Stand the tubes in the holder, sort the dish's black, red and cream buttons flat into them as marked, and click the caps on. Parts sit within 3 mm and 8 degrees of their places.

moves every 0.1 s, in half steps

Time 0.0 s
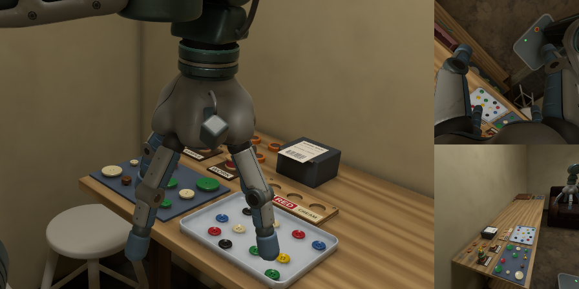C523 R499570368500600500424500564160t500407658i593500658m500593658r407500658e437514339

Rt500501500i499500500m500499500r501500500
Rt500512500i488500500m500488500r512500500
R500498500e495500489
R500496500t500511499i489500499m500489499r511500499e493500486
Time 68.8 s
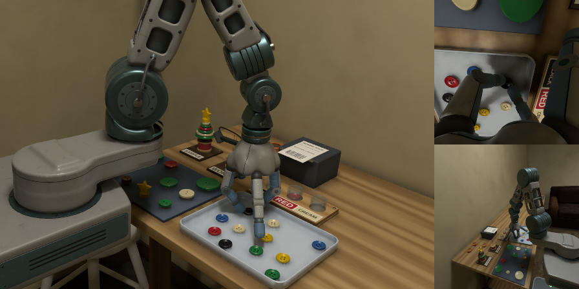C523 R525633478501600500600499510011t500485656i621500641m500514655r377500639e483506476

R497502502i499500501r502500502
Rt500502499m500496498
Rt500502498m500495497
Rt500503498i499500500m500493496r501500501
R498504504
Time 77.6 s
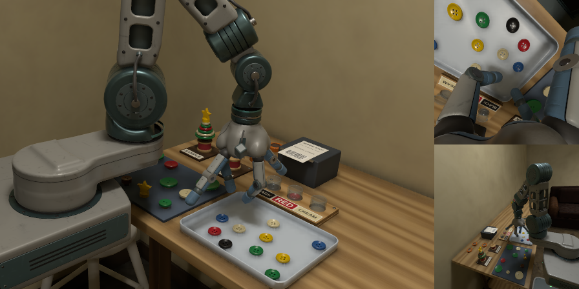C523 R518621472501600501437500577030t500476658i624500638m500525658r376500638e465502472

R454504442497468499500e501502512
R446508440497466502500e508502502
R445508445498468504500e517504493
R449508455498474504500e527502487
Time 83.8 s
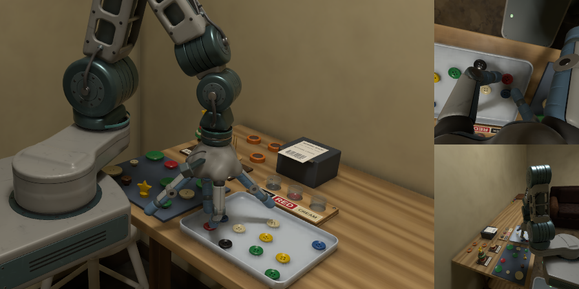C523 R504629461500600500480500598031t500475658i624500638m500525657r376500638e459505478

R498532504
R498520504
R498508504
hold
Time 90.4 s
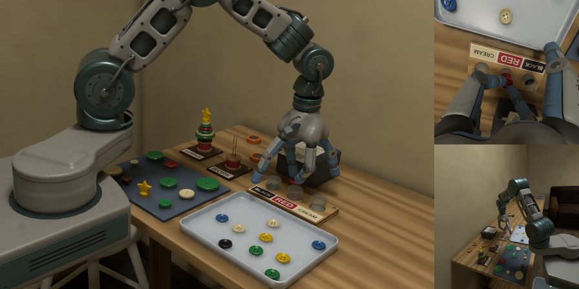C523 R552622495500600500472500596008t500487656i598500656m500514656r403500656e486518490

R498532501
R497516502
R497508502
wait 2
Rt500518489i502500499m500472480r498500499
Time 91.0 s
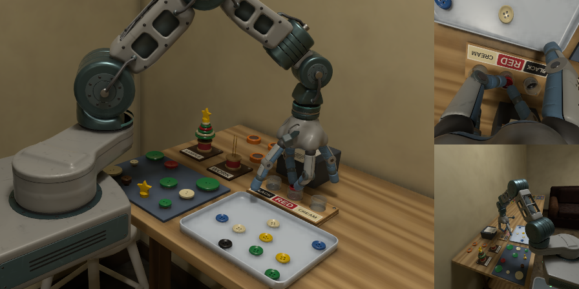C523 R552625495501600500472500596008t500487656i598500656m500514656r403500656e487519490

Rt500507495i512500493m500486491r488500494
Rt500494500i519500488m500504499r483500490
R498502504t500489502m500511502r480500487
Rt500488503i514500490m500513503r485500489
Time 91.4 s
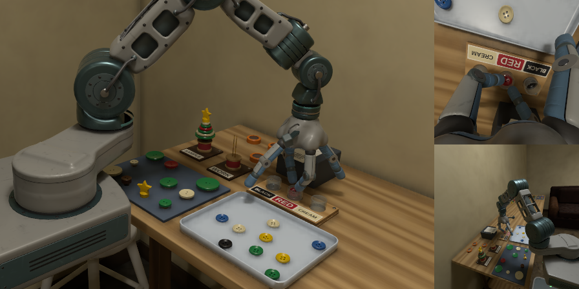C523 R552624495501600500472500596021t500479656i615500646m500519656r385500645e487519490

Rt500493502i510500493m500509503r489500491
Ri508500494r493500494
Rt500501500
R492494496498498501500
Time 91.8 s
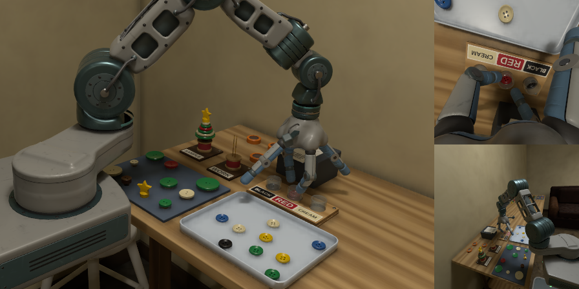C523 R552624495501600500472500596030t500475658i623500639m500525658r376500638e487519490

R483478485
R468472466500496500500
R449480445500492500500
R436494429500488500500
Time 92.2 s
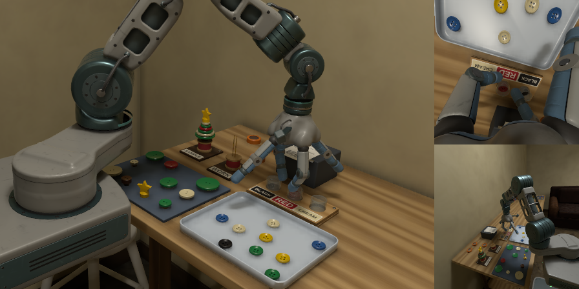C523 R545620485500600500468500595030t500476658i624500638m500525658r375500638e481514487

R431502425500488500500
R431504425498488501500
R431504425498488501500
R433506424499490503500
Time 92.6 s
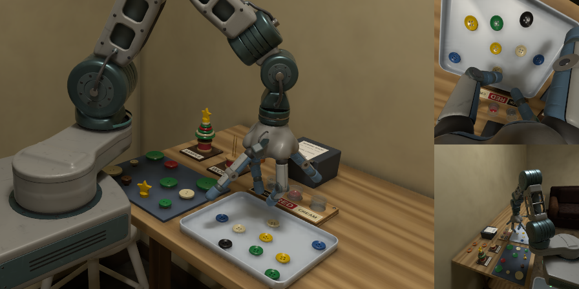C523 R531620469501600500459500591030t500476658i624500638m500525658r375500638e471508481

R432506423499490503500
R434506426498488501500
R435506430498490501500
R442504438498492501500
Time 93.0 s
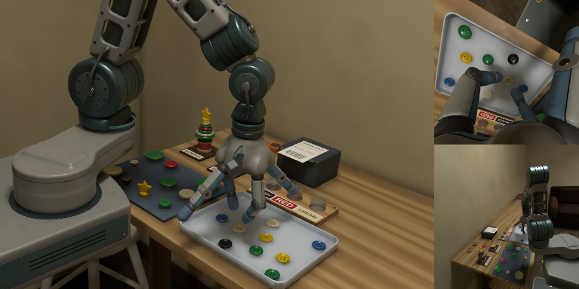C523 R517621453500600500453500588030t500476658i624500638m500525658r375500638e463505476

R454504449498492501500
R469504468
R485502488
hold
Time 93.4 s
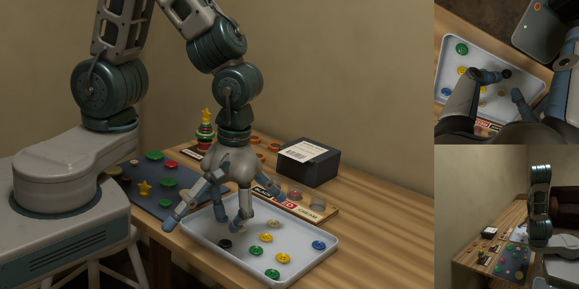C523 R512621447500600500450500587030t500476658i624500638m500525658r375500638e461504475

hold
R498502504
R498504504
R498520504e553516467
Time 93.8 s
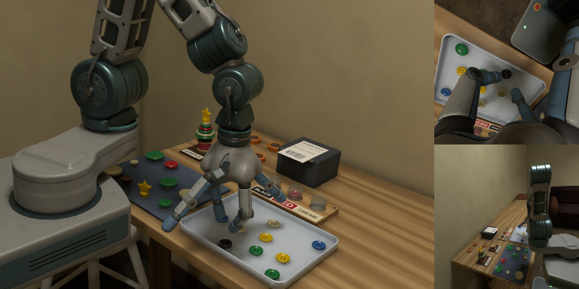C523 R512622447500600500450500587030t500476658i624500638m500525658r375500638e461504475

R499538503e566524461
R499548503
R499546503
R497536502
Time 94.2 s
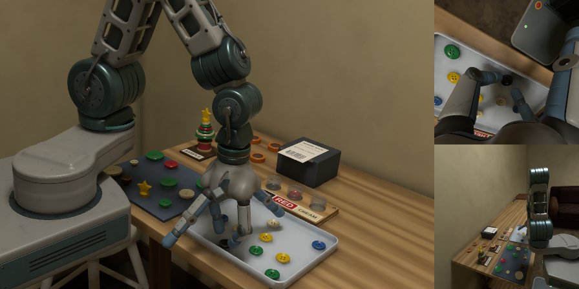C523 R512631447500600500450500587030t500476658i624500638m500525658r375500638e467507472

R497524502
R498512504
hold
hold
Rt500505500m500494500
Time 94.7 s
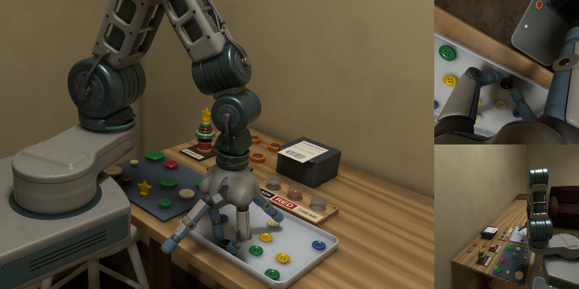C523 R512633447500600500450500587029t500476658i624500638m500524658r375500638e470508471

R499502503
Rt500506500
Rt500506500m500494500
Rt500505497m500491496r502500501
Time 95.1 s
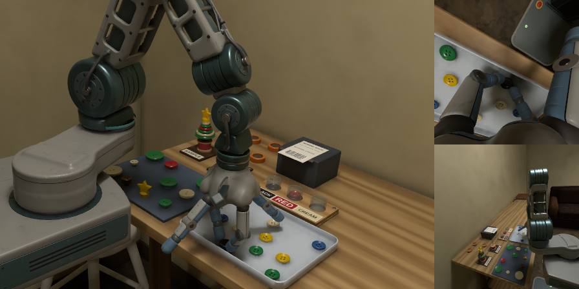C523 R512633447500600500450500587019t500482658i624500638m500520659r375500638e469508471

Ri499500501r503500503
R499504503t500507497i498500502m500488495r504500504
Rm500490496r504500503
Rt500505499i498500502m500493498
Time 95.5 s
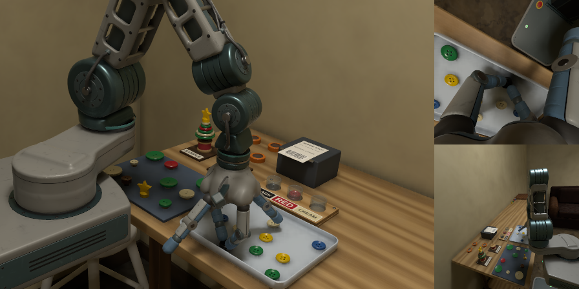C523 R512632447500600500450500587008t500486656i622500640m500514656r380500642e469508471

R498504504t500503499m500494498r502500501
Rt500504498m500493497r502500502
R498504504t500505498i499500501m500492496
R498502504t500506497m500491495r502500502
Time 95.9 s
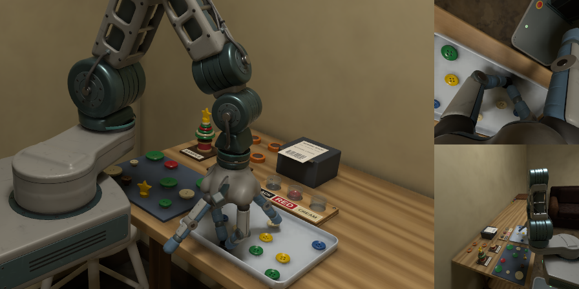C523 R512632447500600500450500587008t500486656i621500641m500513656r382500644e469508471

Ri498500501m500490495r502500502
Rt500507497m500488494r502500502
Rt500508496i498500502m500487493
Rt500509495i495500504m500486492r499500499
hold
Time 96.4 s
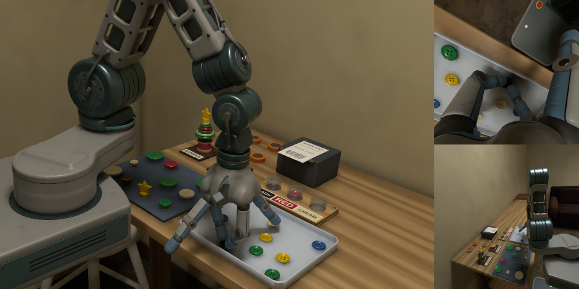C523 R512632447500600500450500587008t500486656i618500643m500513656r384500645e469508471

Rt500510494i497500502m500484490r498500498
Rt500511494i497500502m500483490
Rt500512494m500482489
Rt500512493i497500502m500481488r501500501
Rt500513492i497500502m500479487
Rt500514492i496500503r502500502
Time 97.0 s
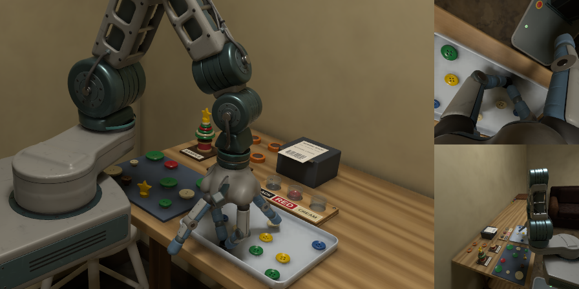C523 R512632447500600500450500587008t500486656i612500647m500513656r383500644e469508471

Rt500515492i496500503m500477486
Rt500515491i496500503m500476484r502500502
Rt500516491i496500502m500475484r502500502
R498498504t500517490m500474483r502500502
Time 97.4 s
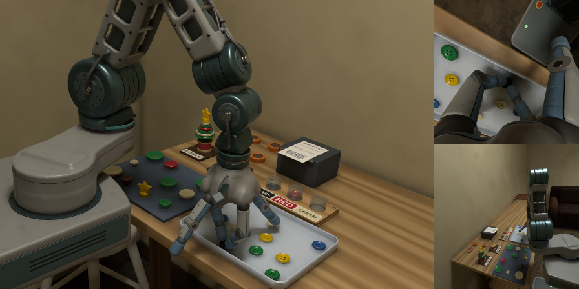C523 R512632447500600500450500587008t500486656i608500651m500513656r385500646e469508471

R498494504i498500501m500473482r502500502
R498486504t500518489i496500502m500472481
R498466504t500519489i496500502m500471480r502500501
R499444506500502500500t500520488i495500502m500470479r502500501
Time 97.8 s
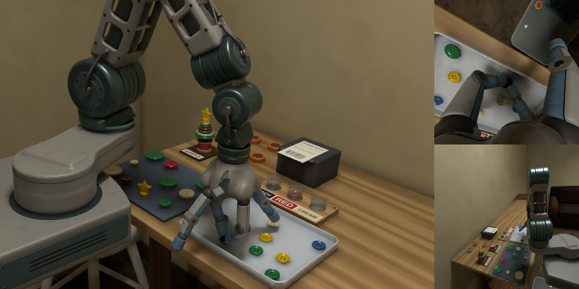C523 R512628447500600500450500587008t500486656i604500653m500513656r387500648e466507472

R505424518500510500500i496500502m500469478r502500502
R515418538500516500500t500521487i497500502m500468477r506500504
R528434563500520500500
R539458584500522500500i498500501r503500502
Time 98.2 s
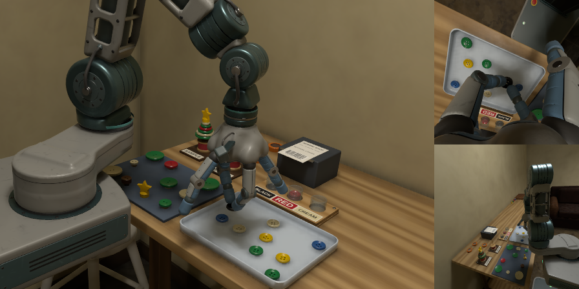C523 R515613454501600500459501591008t500486656i600500655m500513656r392500651e455504479

R545480597501520502500i498500501r502500501
R546496602501520502500
R545502600500520500500
R545504600500520500500r503500501
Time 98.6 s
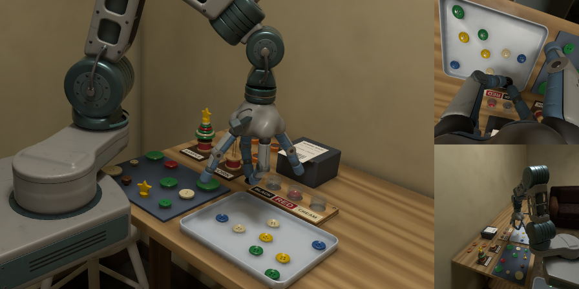C523 R525610474500600499473501596008t500486656i598500656m500513656r394500652e459505483

R546504599502522499500
R546504599502522499500i499500500r504500502
R545502597502520499500r506500503
R542502592502518499500
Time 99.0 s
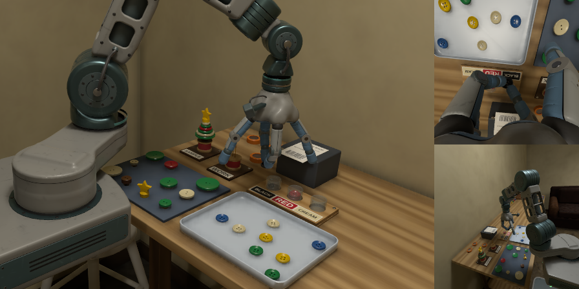C523 R535610494500600499488501599008t500486656i597500656m500513656r399500654e468509489

R534504576502516499500
R526504557502512499500
R514502532
R503502512
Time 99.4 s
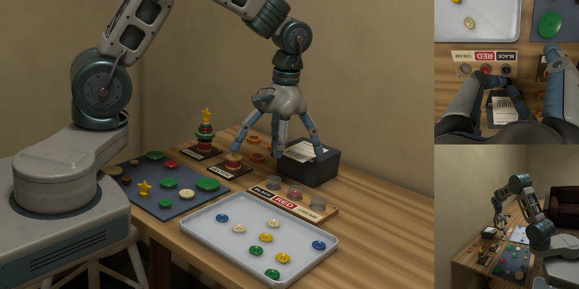C523 R541610506500600500497500600008t500486656i597500656m500513656r402500656e474512493

hold
hold
R498526501
R498550501e548526490
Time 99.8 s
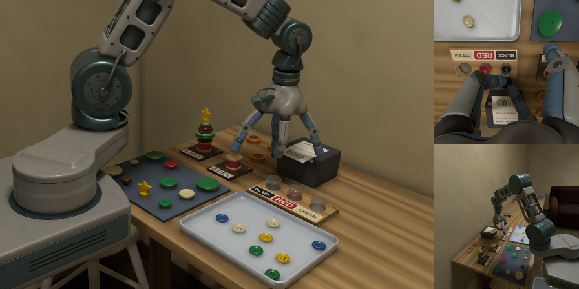C523 R541611506500600500497500600008t500486656i597500656m500513656r402500656e475512493

R498562501
R498558504
R498546501
R498534501
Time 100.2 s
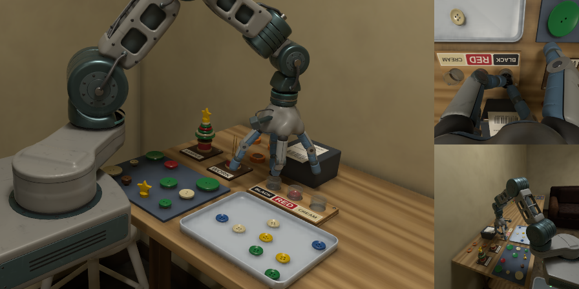C523 R541623506500600500497500600008t500486656i597500656m500513656r402500656e479517495

R498518501
hold
hold
R498502504
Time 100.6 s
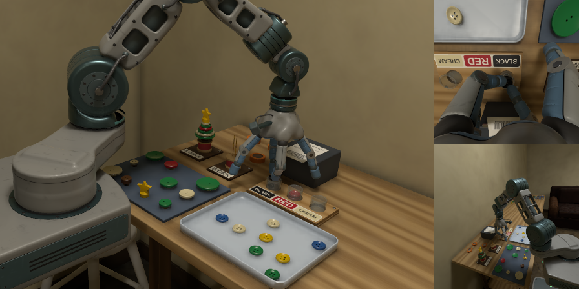C523 R542625506500600500497500600008t500486656i597500656m500513656r402500656e480517495

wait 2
Ri501500500m500469477
Rt500514492i507500497m500477485r494500497
Rt500500498i515500492m500496496r485500491
Rt500490502i518500489m500509501r480500487
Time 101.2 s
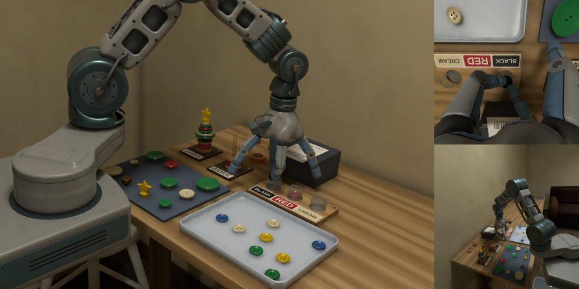C523 R541625506500600500497500600008t500486656i603500653m500513656r397500653e480517495

Rt500489502i514500491m500512502r482500488
Ri514500489r488500491
Ri510500492r492500493
Rm500502500
